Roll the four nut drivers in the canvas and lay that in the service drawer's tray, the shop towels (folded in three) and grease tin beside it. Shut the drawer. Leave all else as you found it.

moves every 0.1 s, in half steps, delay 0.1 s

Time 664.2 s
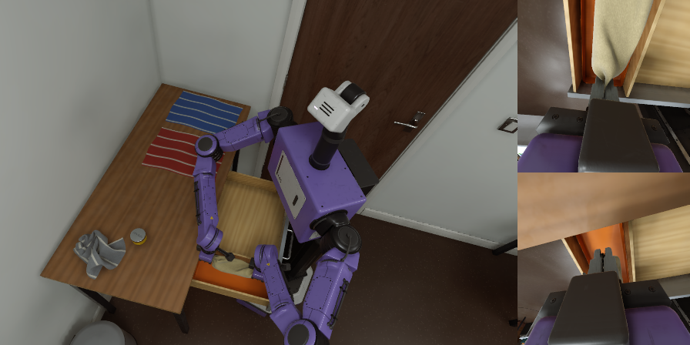C555 R492809353500600500528500596007e484736434 L541809338500600500528500596007e557710269

R516532490500492500500 L519532502500494500500
R509534495 L512534501500496500500
R505536497 L507538501
R504540498498498499500 L504540501500498500500
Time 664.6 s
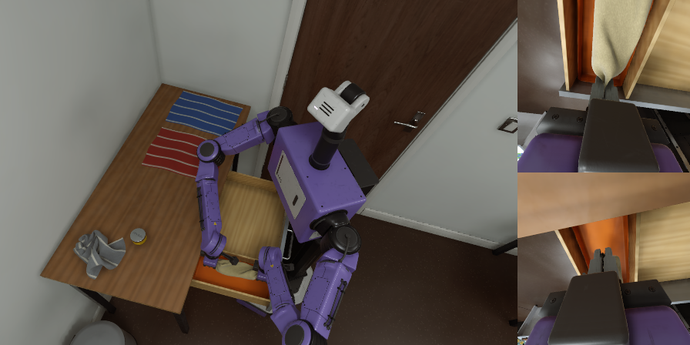C555 R495815350500600500523500597007e486739431 L545815339500600500523500597007e556714269

R503540500 L503540502
R503538500 L502538501
R501534498499498502500 L502534501502498501500e498524506
R501530498 L502530501e502524504
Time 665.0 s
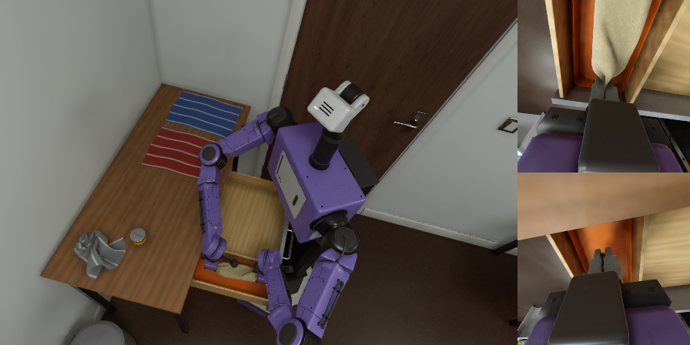C555 R496823350501600500522500598007e489742430 L546823339501600500523500597007e554719271

R503526500 L500524500e502520504
R500520500500500500500 L500520500
R500514500 L500514500
R500508500
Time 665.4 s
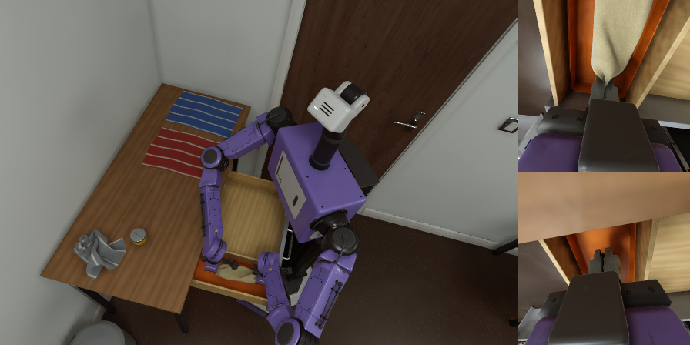C555 R496828350500600500521500598007e490745429 L546828339500600500522500598007e554722272

L502502501
L500500500
hold
hold
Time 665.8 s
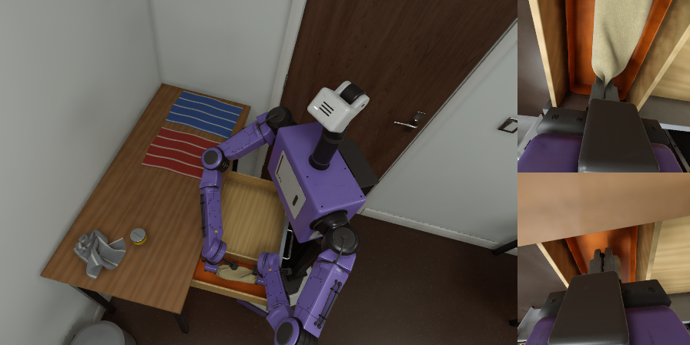C555 R496829350500600500522500598007e491745429 L546829339500600500522500598007e553723272

hold
hold
hold
hold
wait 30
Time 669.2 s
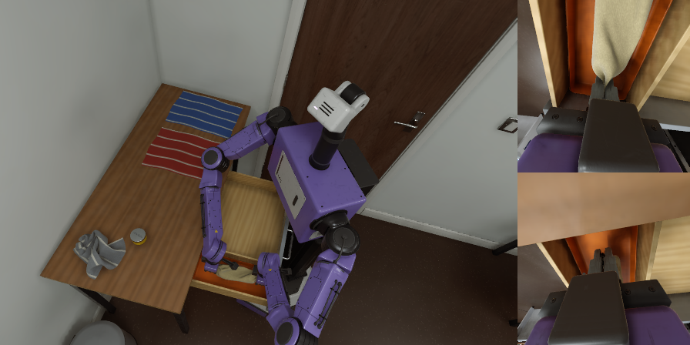C555 R496829350500600500522500598007e491745429 L546829339500600500522500598007e553723272

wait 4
R502502501 L500502500
R502504501 L500506500
R502508501 L500510500
R500512500 L499512502
R500514500 L499512502
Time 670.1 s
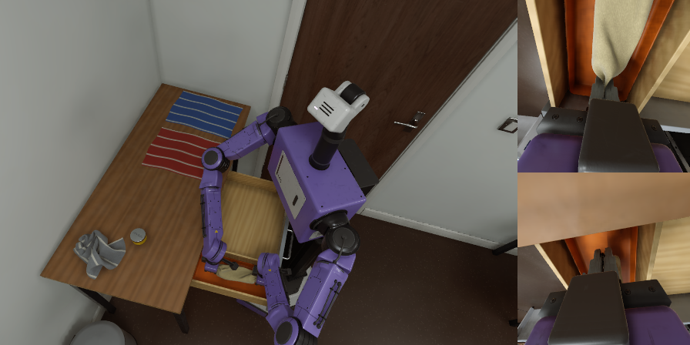C555 R496830350500600500522500598007e491745429 L546830339500600500522500598007e553724272

R500512500 L499512502
R502512501 L500512500
R503512500 L500512500
R503514500 L500512500
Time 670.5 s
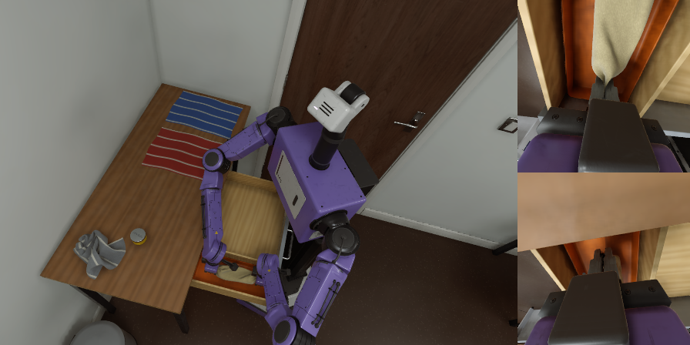C555 R496832350500600500522500598007e492746428 L546833339500600500522500598007e552725273

R501512498 L500512500
R500512500 L500514500
R500512500 L500514500
R502514501 L500514500
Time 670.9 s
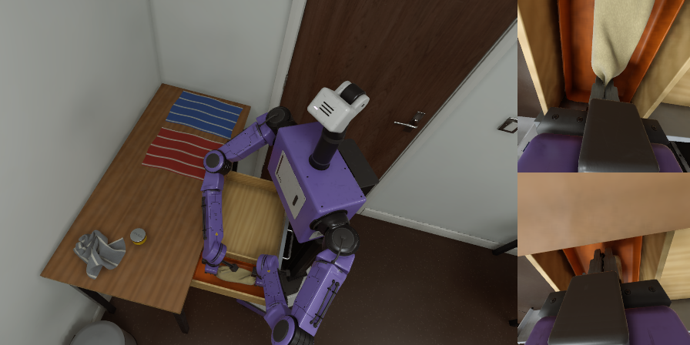C555 R496835350500600500522500598007e493748427 L546835339500600500522500598007e552727274

R502514501e510512497 L500512500
R502514501e510512497 L502512501
R502512501e508510499 L502512501
R502512501 L500512503
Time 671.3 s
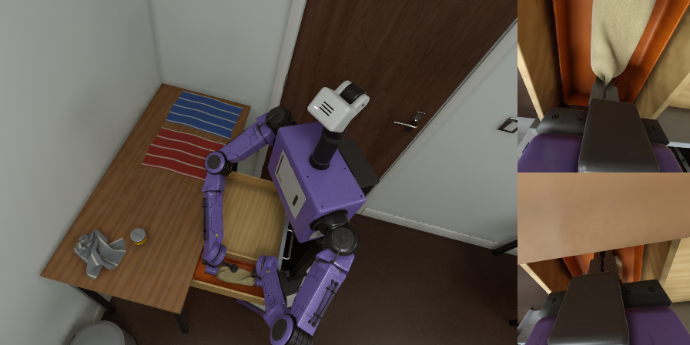C555 R496837350500600500522500598007e494749427 L546838339500600500522500598007e551728275

R502512501 L499510502
R502510501 L499508502
L500506500
R502504501
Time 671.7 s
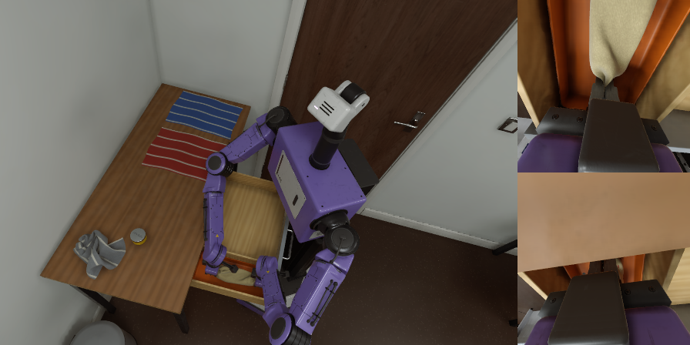C555 R496839350500600500522500598007e495750427 L546839339500600500522500598007e551729276

hold
hold
hold
R500502500
R500500500
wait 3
R500500500500500500529 L500502500497500500529
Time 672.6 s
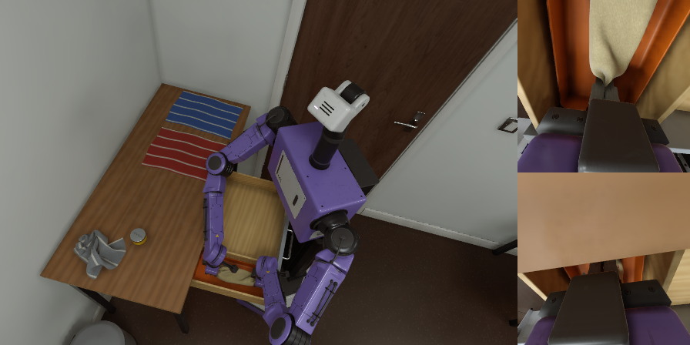C555 R496839350500600500522500598007e495750427 L546840339500600500522500598007e551730276

hold
hold
hold
hold
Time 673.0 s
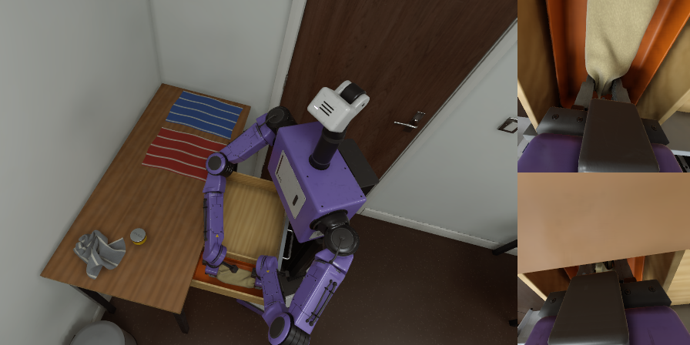C555 R496839350500600500521500598036e495750427 L546840339500600499522501598036e550730276

hold
R499500502500500500512 L502498501501500498511
R497498500500500500527 L503496500500500500527
R494492501 L506492499
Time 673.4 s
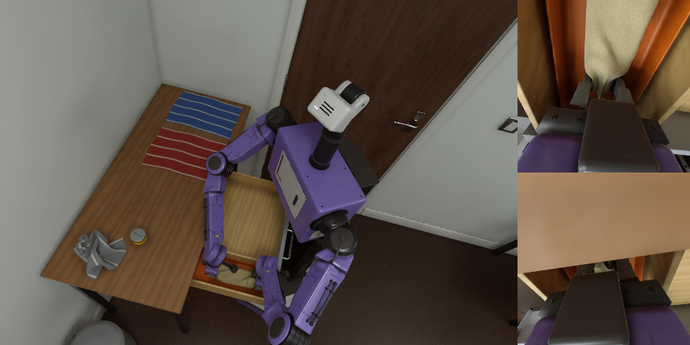C555 R496839350500600500521500598057e495750427 L546840339500600500522500598059e550730276

R494482501 L506484499500500500500
R497466500 L503474500
R499452502 L500462500
R500436503 L496450502
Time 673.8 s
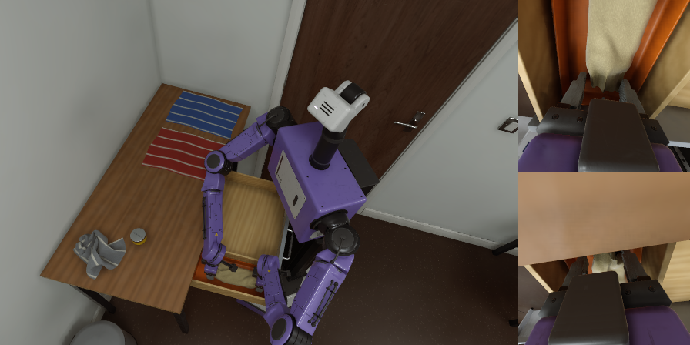C555 R495835350500600500521500598063e494749428 L547836339500600500522500598063e551728275

R501430506 L496442502
R502428507 L492438504
R501432508502502501500 L490440503
R499434512502504501500e479472517 L486444505500502497500e503466492
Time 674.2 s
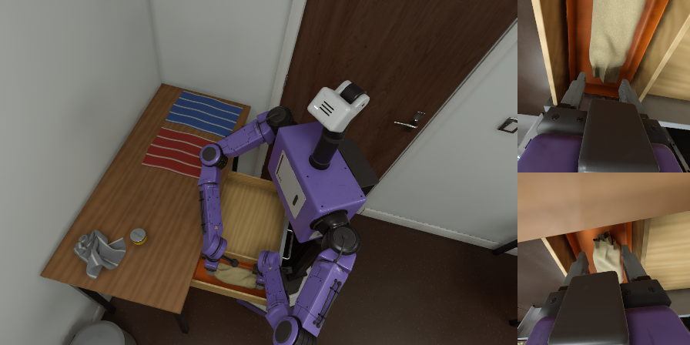C555 R496823351500600499522501598063e489743431 L546826339500600500522500598063e552722273

R496438518503506500497 L482448506499502494497
R494440523501508498500 L480450510499504492500
R495442526501508498500 L477452510499504492500
R496452525500508500500 L479460511499504492500
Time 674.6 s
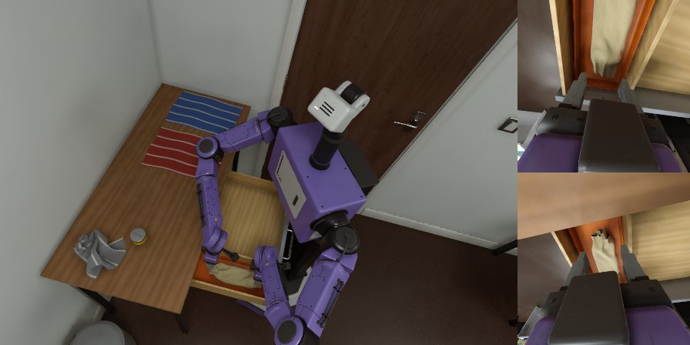C555 R495811354500600500525500597060e485737435 L542816340503600499523500597060e552715272

R498466519500506500500 L484472508501504493500
R499482512 L491484505
hold
hold
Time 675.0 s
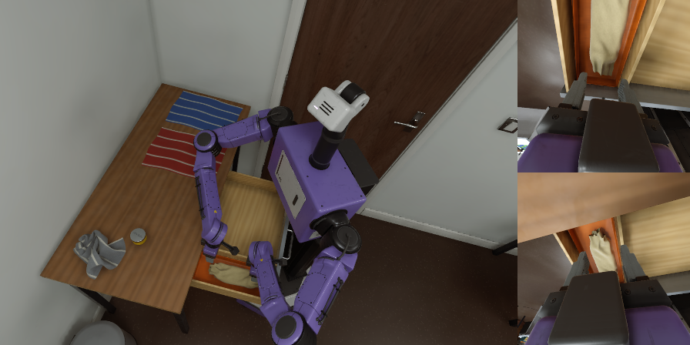C555 R494805358500600500529500596060e482734439 L540811342507600499525499597060e549710273

hold
R492498504500502500500 L492496501500502500500
R483494509500504500495 L480490502499504502496
R464486517500508500500 L461480508500508503500
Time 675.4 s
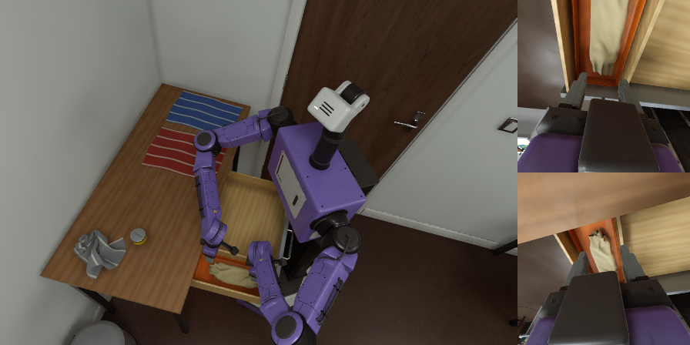C555 R494805358500600500529500596060e482734439 L539811342507600499526499597060e549710273

R447480525500512500496 L443472511501512506491e484480510
R433476534500516500500 L425464515501518506500e479474514
R424472542501520498497 L418460517501520506497e478476516
R421474545501520498500 L412460518501522506500
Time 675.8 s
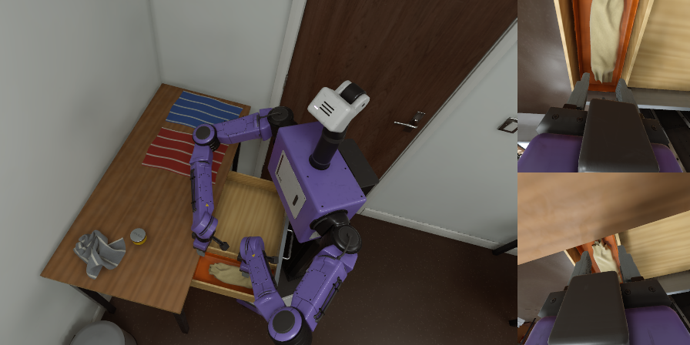C555 R484802363500600500537500593047e481731444 L528806344504600499534499594048e546707275

R423476546500522500500 L411464519501522506500
R427480547500522500500e497490543 L411470519502522504500
R431484550500522500500e498492542 L412476518502522504500
R435490551500522500500e499492540 L412482518500524503500
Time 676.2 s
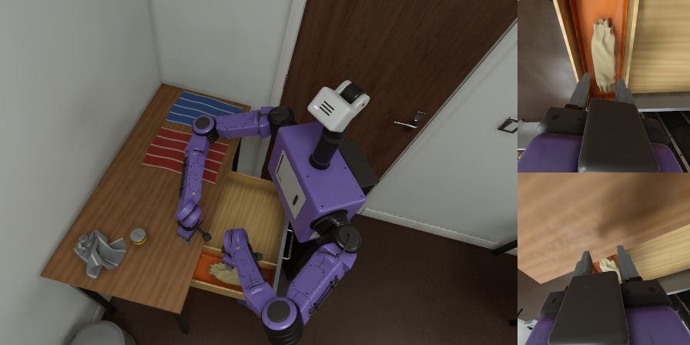C555 R470797371500600500549500587048e479728452 L512799347501600500547500588048e540702280

R435494551502522501500e502496537 L414488519500524503500
R438496553502524501500e503496538 L414492522502524501500
R440496554500524500500 L415494525502524501500
R443496557500524500500 L417494529500526500500e463514544
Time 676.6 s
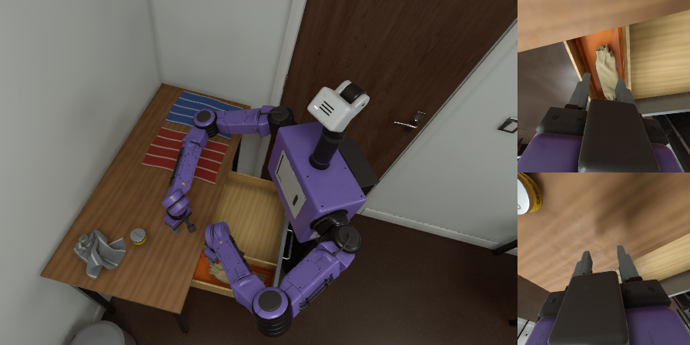C555 R459796381500600500561499579048e480727459 L496797351500600500560500580048e534703286

R443496560500524500500 L417494531499526502500e463518547
R448498561500524500500 L417494534499526502500e465524548
R448498561500526500500 L416494536500526503500
R451498563502526501500 L418496537502526501500
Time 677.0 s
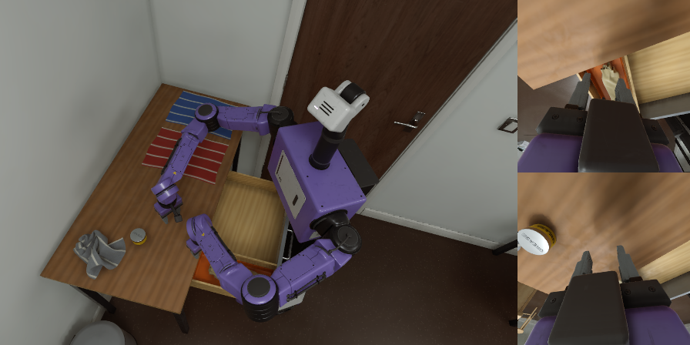C555 R448796391501600500573500569048e481726467 L481796357500600499572500569048e528706294

R451498566502526501500 L418498540500526503500
R454498568502526501500 L418498543500528503500
R457498568500528500500e512502537 L421496542499528502500e472530572
R464498566500526500500 L427498542500526500500
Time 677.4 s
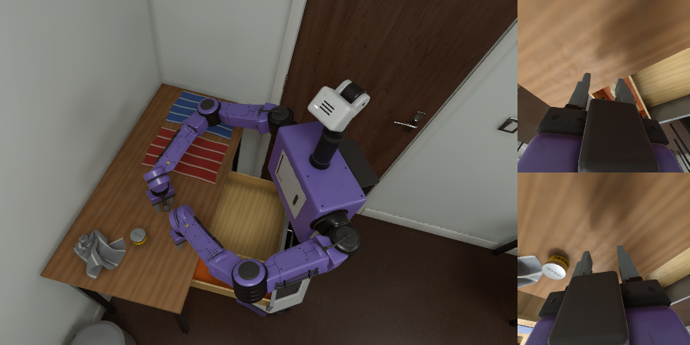C555 R440795403500600501583500556048e482724473 L466796364500600500583500556048e521710306

R470498558500524500500 L436498536500522500500
R478498544500516500500 L452500526500516503500
R486500527500510500500 L468500515500512503500
R493500512502506501500 L484500508
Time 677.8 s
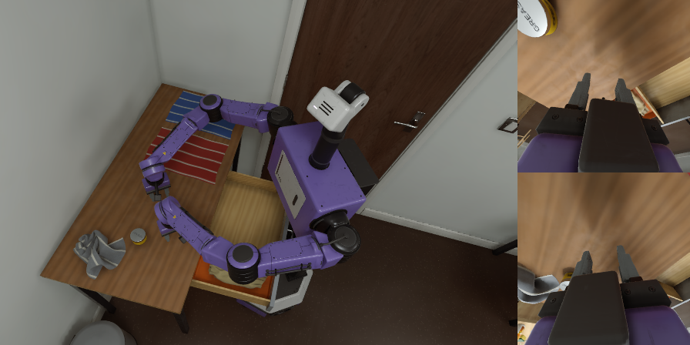C555 R434795413500600500590500544048e484725479 L455795370501600500590499545048e518715319

hold
hold
hold
hold
B500500497
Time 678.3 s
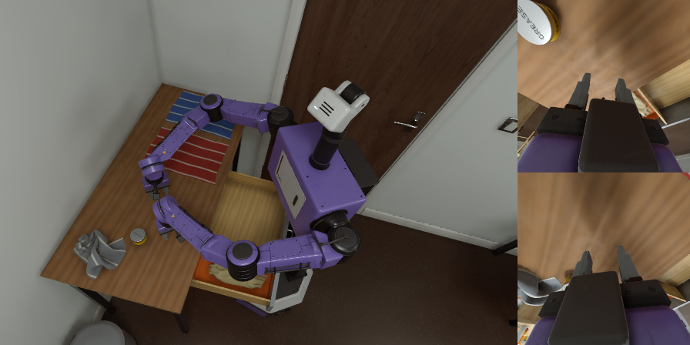C555 R434795414500600501591500542048e484724479 L454795371500600500590500543048e517716321

B500500488
B500500475
R502500504 L500500503 B500500462
L501500506 B500500450
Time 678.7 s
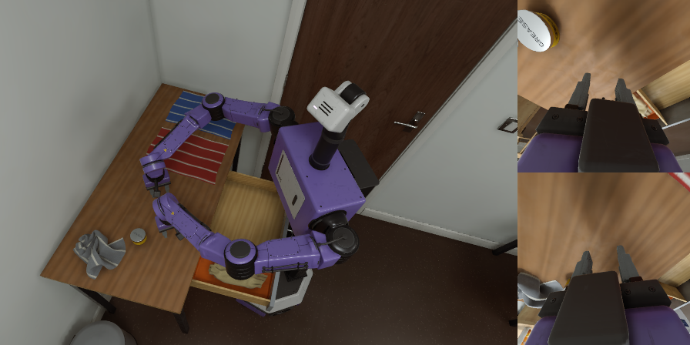C555 R434795419500600501592500539048e487724482 L453795375500600500592500540048e515716324

R501500506 B500500440
B500500432
R502500501 L502500501 B500500427
R502500501 B500500423
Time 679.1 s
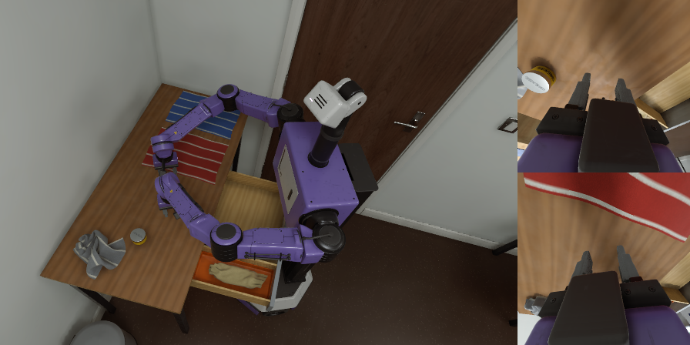C555 R440795445500600501597500523048e503724498 L451795398500600500597500524048e503716337

B500500422
B500500423
B500500427
R501498498 B500500432
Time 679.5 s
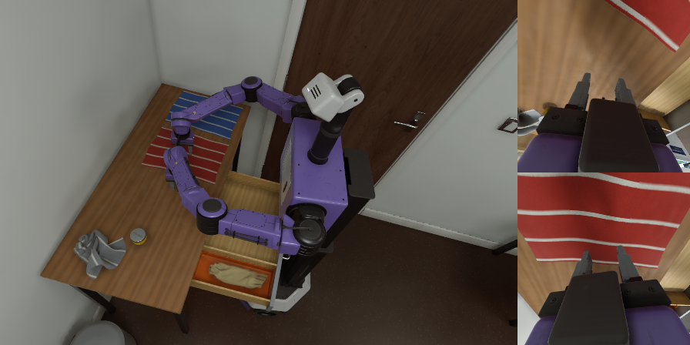C555 R454795477500600501600500501048e527724514 L455796429500600500600500501048e491716357

B500500440
R500498497 B500500450
B500500461
B500500474
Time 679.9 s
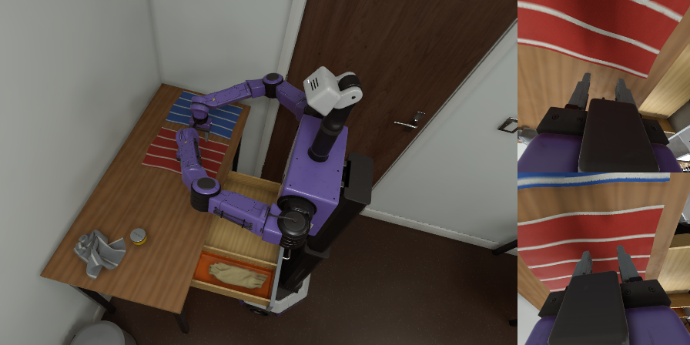C555 R471795499500600500598500483048e549724523 L462795452500600500599500483048e485716375

R498500496 L498500496 B500500487
R497500495 L497500495
hold
hold
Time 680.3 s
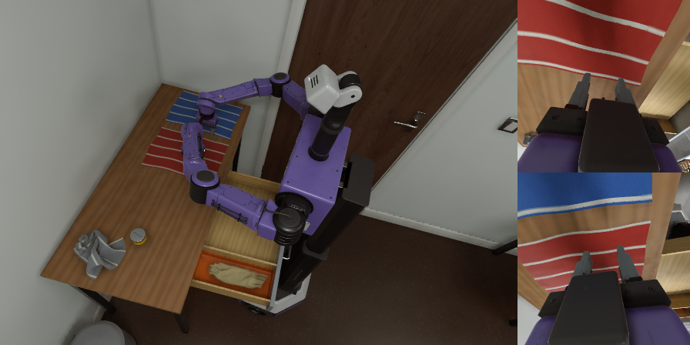C555 R476795504500600500597500478048e555724524 L465795458500600500598500478048e484716380

hold
hold
R500506500 L500506500
R498514499 L497514500
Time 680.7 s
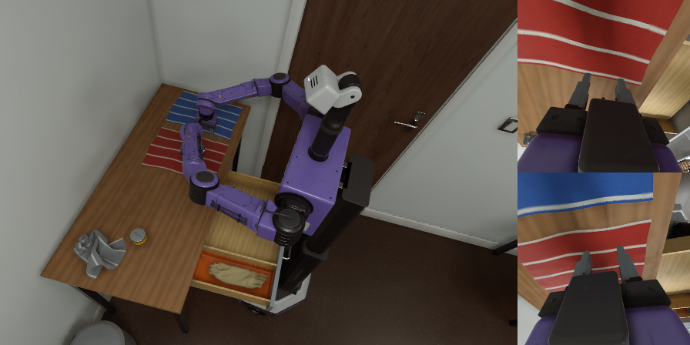C555 R475795504500600501598500478048e555724524 L465795457500600500598500478048e484716379

R496526499 L496526499
R493538502 L493536502
R493546502 L493546502
R492550501499500502500 L492548504
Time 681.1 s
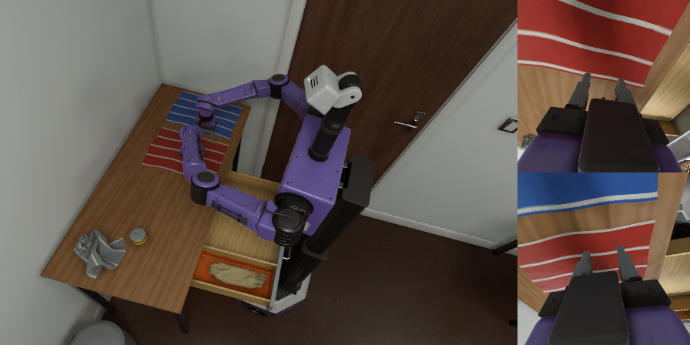C555 R475799504501600501597500478048e554726523 L464800457500600500598500479048e485718381

R493548502 L492548501500502500500
R493546502 L493544502
R494534501 L496536502
R497524500 L496524502
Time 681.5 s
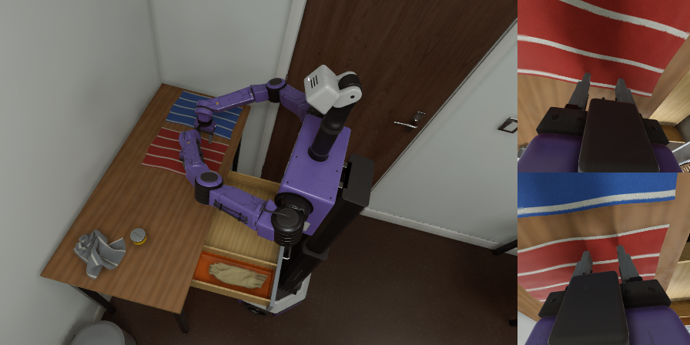C555 R473808504500600500597500478048e552730521 L463808458500600500597499478048e488723384

R497512500 L497512500
L498504499
hold
hold
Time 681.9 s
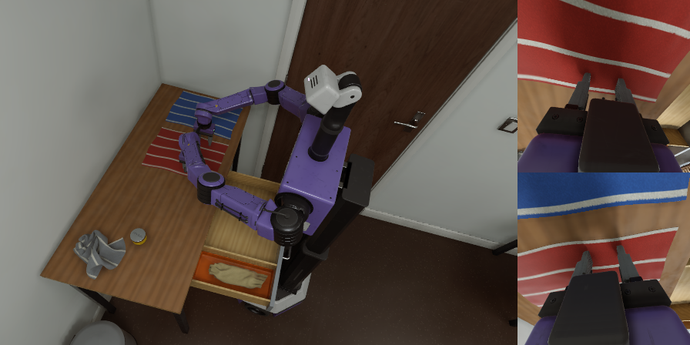C555 R473812504500600500598500478048e551731520 L462811458500600500597500478048e489725385

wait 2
R500502500 L500502500
R500504500 L500504500
R501506498 L500506500
R501506498 L500506500
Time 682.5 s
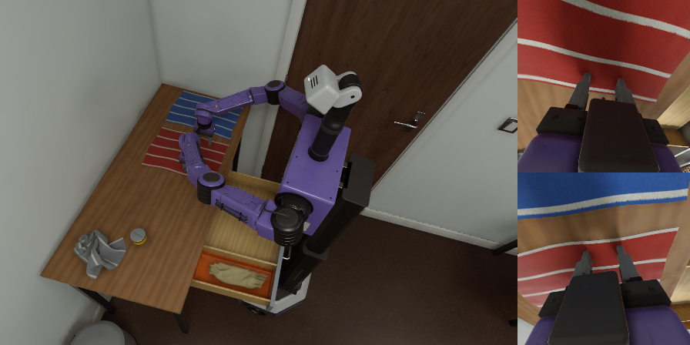C555 R473812504500600500597500478048e551731520 L462812458500600500597500478048e490726385

R500506500 L501506498
R500508500500500500495 L501506498500500500495
L500508500
R500506500500500500497
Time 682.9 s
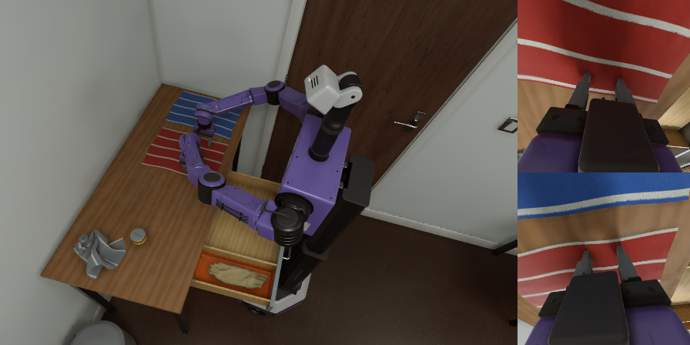C555 R473812504500600500597500478043e551732520 L462812458500600500597500478046e490726385

L500506500500500500497
hold
hold
R500508500500500500497 L500508500500500500497
